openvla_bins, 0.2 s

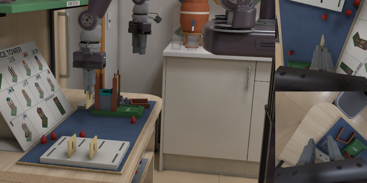R 6 -172 1728, -3 97 25, 63 21 -75, 32. L -155 -6 1310, -4 97 23, -98 -7 16, 3. Base. Camera 467, 2 -97 -25

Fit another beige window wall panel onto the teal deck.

128 128 128 128 128 128 87 135 107 159 128 126 128 1 128 128 128
